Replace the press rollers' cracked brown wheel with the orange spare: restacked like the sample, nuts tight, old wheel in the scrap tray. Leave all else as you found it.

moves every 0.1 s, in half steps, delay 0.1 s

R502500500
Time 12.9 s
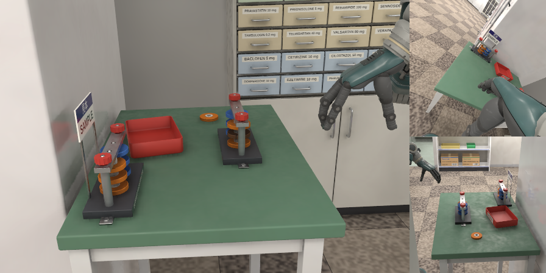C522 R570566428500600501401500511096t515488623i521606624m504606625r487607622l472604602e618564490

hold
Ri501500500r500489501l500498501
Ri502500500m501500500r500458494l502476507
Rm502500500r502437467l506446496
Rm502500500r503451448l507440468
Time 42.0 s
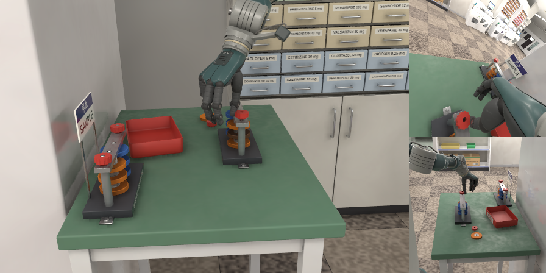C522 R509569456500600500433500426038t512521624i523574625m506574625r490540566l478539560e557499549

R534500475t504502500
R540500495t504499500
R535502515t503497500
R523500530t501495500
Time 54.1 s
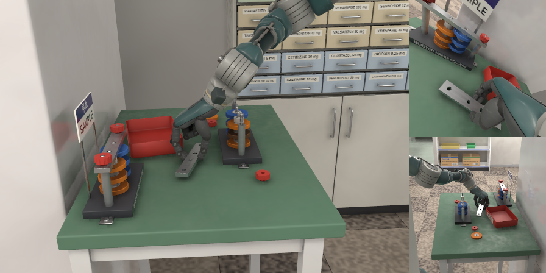C522 R489595464500600500403500523023t514526624i524564625m507564626r489542556l478542551e558523526

R502504498
R502504500
R502504500
R504506498
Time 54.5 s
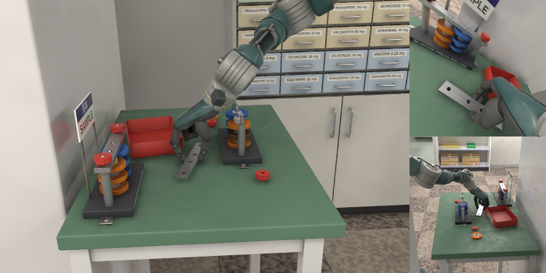C522 R489596464500600500403500523023t515526624i524564625m507564625r489542556l478542551e558524526

R502498498
hold
hold
hold
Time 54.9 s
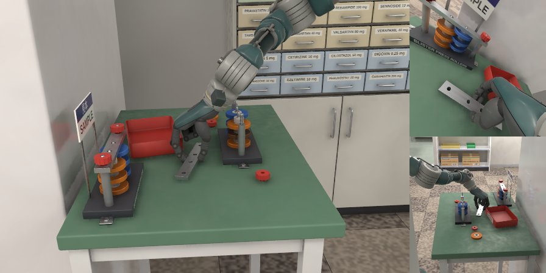C522 R489596464500600500403500523023t515526624i524564625m507564625r489542556l478542551e558524526

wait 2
Rt501510498i499496499m500495498
R504496498t500501500i500499500m500499500
Rt500499500i500501500m500501500
Rt500499500i500502500m500502500
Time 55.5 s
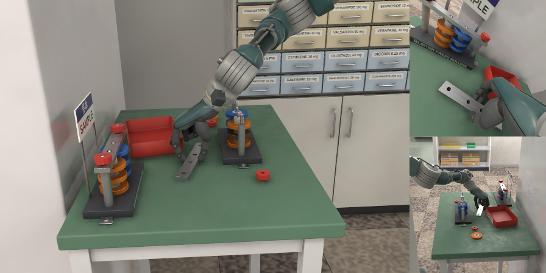C522 R489596464500600500403500523025t514525625i524565625m507565626r489542556l478542551e558524526

Rt500499500i500502500m500502500
R502494500500498500500t500498500i500503500m500503500
R504470502500488500500t500493500i500508500m500509500r500498502l500499501
R508442503500476500500t500488499i500513500m500514499r500498506l501498505
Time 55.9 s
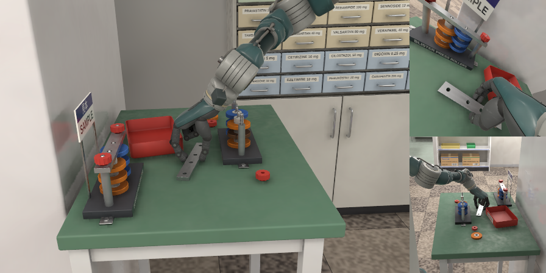C522 R489594464500600500402500521030t514523625i524568625m507568626r489542556l478542551e558523528

R517422515500468500500t501485499i500517500m500516499l501497505
R532418525500466500500t501485500i500516500m499515500l500499504e507450578
R545426538500464500500t500491500r500500502l500500503e517448589
R556438545500464500500r500500502e530454590
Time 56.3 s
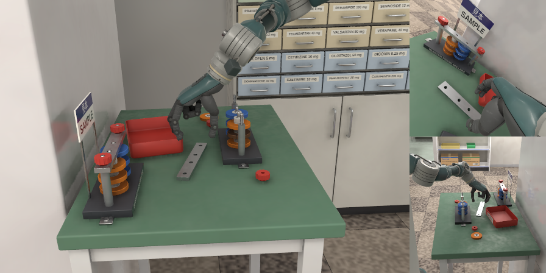C522 R495576470499600500400499494070t515504624i524589625m506589626r490540562l478540557e559513545

R564452551500464498500t500499500e542460591
R569464554500464498500r500500502l501500501e552464590
R573482558500464498500r500500502e559468585
R571500556500464498500
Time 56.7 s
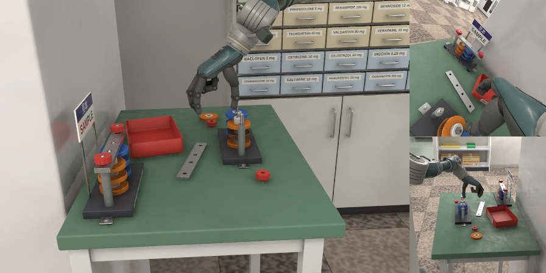C522 R508568481499600500404499471072t515503624i524590625m506590626r490540564l478540558e570505564

R552518540500464498500l500499501
R530526522500466500500r500500501
R513522507500480500500
R504510502
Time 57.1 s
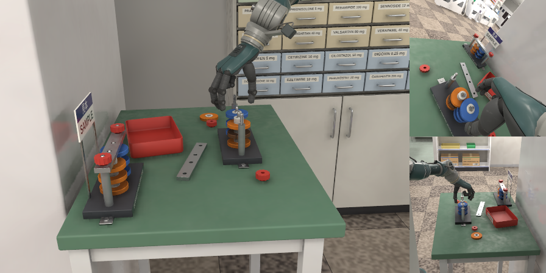C522 R517572489499600500415500448072t515503624i524590625m506590626r490540566l478539559e578503572

R504504500
hold
hold
hold
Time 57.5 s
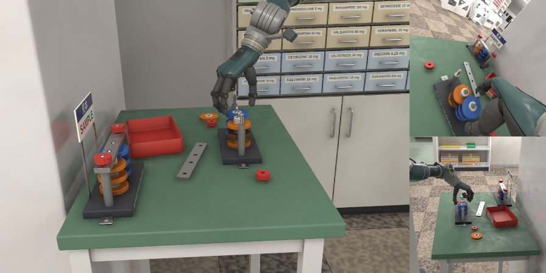C522 R517573489500600500415500447072t515503624i524590625m506590626r490540566l478539559e578503572

hold
R500506496t500506500i499494500m500495500
R499514494500498498500
R501518494t500506500i500495500m500495500
R502514496500500500500t500505500i500495500m500495500
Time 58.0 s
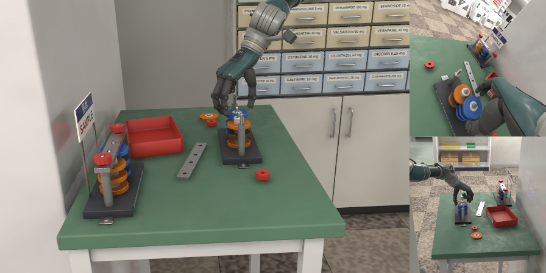C522 R517575489501600500415500447062t515508624i523585625m506586626r490540566l478539559e577504571

R502508498t500505500i500495500m500495500
Rt500504500i500495500m500495500
Rt500504500i500495500m500495500
Rt500499500i500495500m500494500
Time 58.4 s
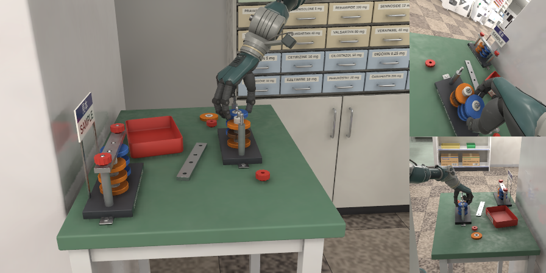C522 R517577489500600500415500447051t515513624i524578625m506579626r490540566l478539559e578505571

Rt500502500i500499500m500498499
Rt500511499i500497499m500496498r500500498l501501499
Rt501519498i499494499m500494498r500500497l501500497
Rt501520497i499492499m500492498l501500497
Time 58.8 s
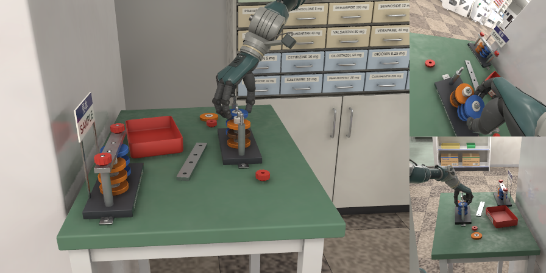C522 R517577489500600500415500447049t515514624i524578625m506579625r490540564l479539558e578505571

Rt501520497i499490499m500490498r500500497l501500497
Rr500500497
Rl500500498
Rr500501497l500500498
R502494498
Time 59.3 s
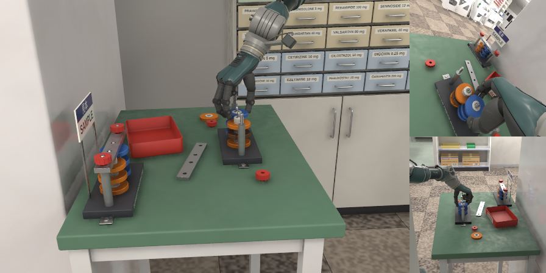C522 R517577489500600500415500447048t515515624i524577625m506578625r490540560l479539554e578505571

R502474498r500501497l500501498
R500452498500498500500
R494436502500490500500e497456510
R489436507500482500500r500501498l500501499e497450510
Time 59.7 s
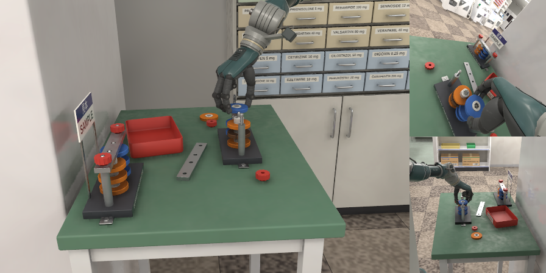C522 R517570489500600500416500446048t515515624i524577625m506578625r490541558l478540552e577500572

R471464516500480500500e494460504
R456502526500480500500
R449538532500478500500r500502499l500501499
R447562533500478500500
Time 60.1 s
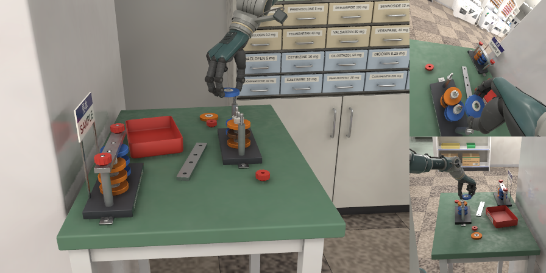C522 R509565494500600500425500434048t515515624i524577625m506578625r490542556l478541551e575495572

R451576532500478500500
R454580528500478500500
R460582525500478500500
R468580521500480502500
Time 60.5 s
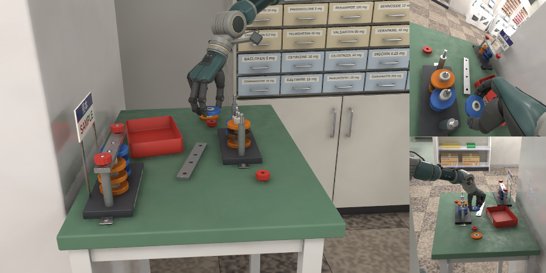C522 R497582501501600500437501423048t515515624i524577625m506578625r490543555l478542551e571504565

R483564511500484502500
R494544504500490502500
R500522500
R502508498
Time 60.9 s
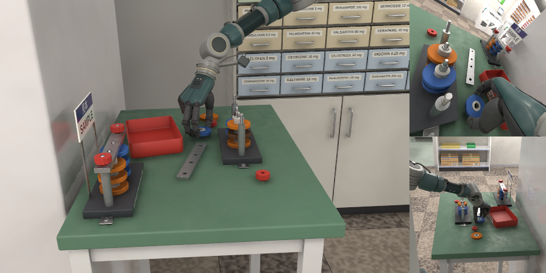C522 R494595504501600500445500417048t515515624i524577625m506578625r490543555l478542551e570513560

hold
hold
hold
R502500498t501510499i499495499m500495499
R502502498t499500500i500499500m500499500
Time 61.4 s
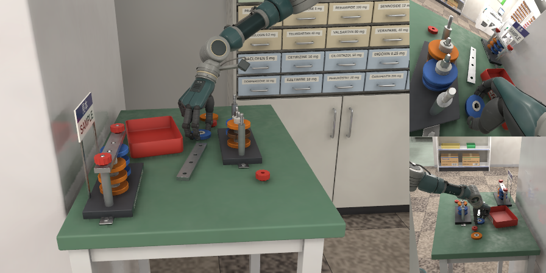C522 R493595503500600500445500417048t515514624i524577625m506578625r490543555l478542551e570513560

Rt500499500i500501500m500501500
Rt500499500i500502500m500502500
Rt500499500i500503500m500503500
R504496498t500498500i500503500m500503500
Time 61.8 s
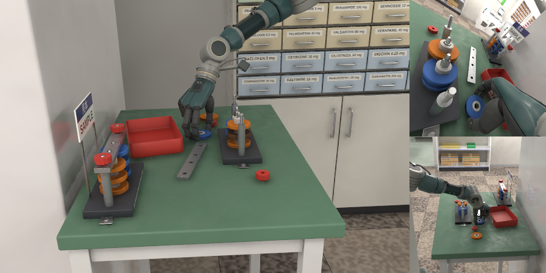C522 R494596503500600500445500417054t515512624i524580625m506580625r490543555l478542551e570513560

R504472496500504500500t500493500i500509500m500510500r500498504l501499503
R507442491500510500500t500492500i500510500m500511500l500499503e498454522
R518424480500516500500m500507500r500498507l501498506e501438530
R531420467502520500500r500500504l500499503
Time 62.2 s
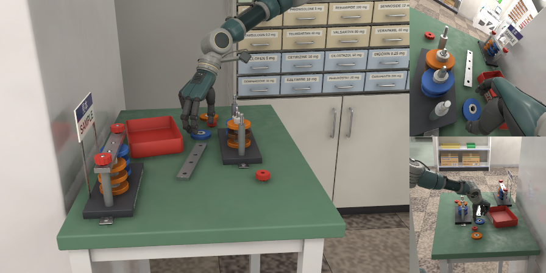C522 R496583501500600500438500422071t514504624i524590625m506591625r490541562l478540556e570504565

R544426454502520500500r500500504l500500503
R552436446500520500500l500500502
R557450439500522500500r500500502
R559462435500522498500
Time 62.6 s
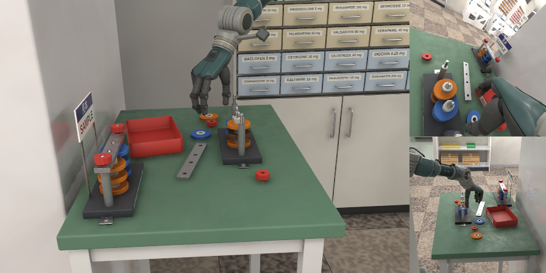C522 R506572491500600500428500431072t514503624i524590625m506591625r490541564l478540558e572495568

R559486435500522498500r500499501l501500501
R555510441500520500500r500499501
R537526461500520500500
R518532478500520500500l500499501
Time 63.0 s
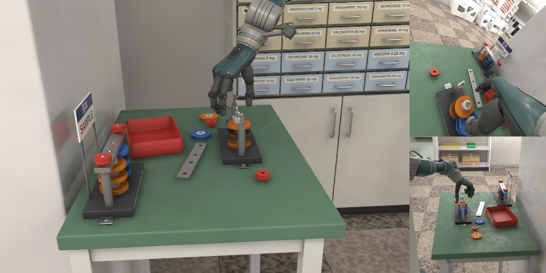C522 R517573479500600500417500444072t515503624i524590625m506591625r490540566l479540559e571502566

R507526491500512500500
R504512496
hold
hold
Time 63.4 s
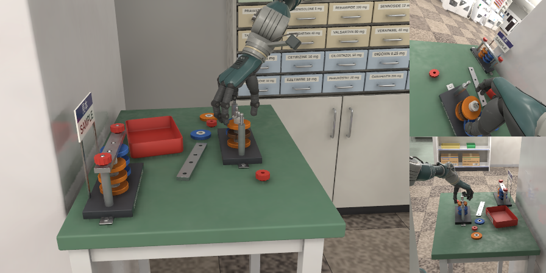C522 R517576478500600500415500447072t515503624i524590625m506591625r490540566l479539560e571505565

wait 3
R500508496t500505500i500494500m500495500
R498516496
R500518496t500505500i500495500m500495500
R502514498t500504500i500495500m500495500
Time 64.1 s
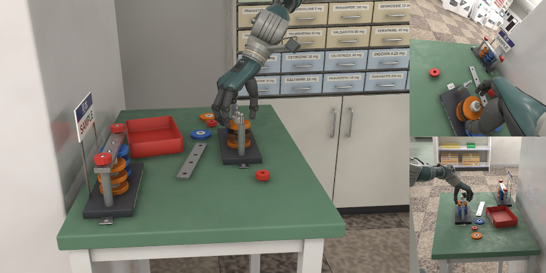C522 R517579478500600500415500447062t515508624i524585625m506586625r490540566l479539560e571507564

R502508498t500504500i500495500m501495500
Rt500504500i500495500m501495500
Rt500504500i500495500m500495500
Rt500499500i500495500m500495500
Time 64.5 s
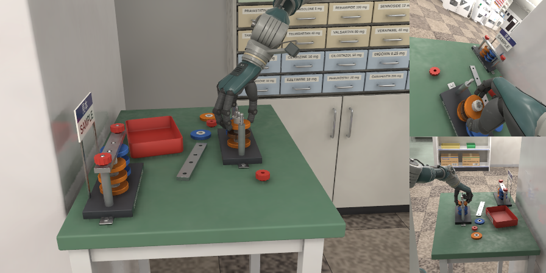C522 R517580478500600500415500447053t515511624i524578625m507580625r490540566l479539560e571508564

Ri500495500m500495500
Rt501504500i500499500m500499500
Rt501513499i499497499m500498499r500500498l500500498
Rt501520498i499494499m500495498r500500497l501500497
Rt501520497i499492499m500492498
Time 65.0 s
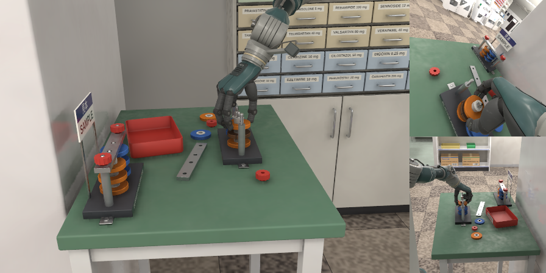C522 R517580478500600500415500447050t515512624i524577625m506578625r490540565l479539558e571508564

Rt501520497i499489499m499490498r500500497l501501497
Rr500500497
Rr500500497l500500498
R502494498r500500497l500500498
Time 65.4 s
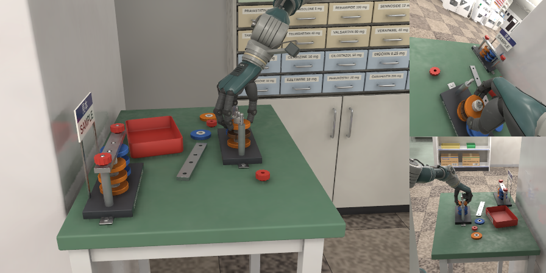C522 R517580478500600500415500447048t515513624i524576626m506577625r491540560l479540555e571508564

R502472498
R500444498r500501498l500501498
R500424496e493456509
R497416488e488452505
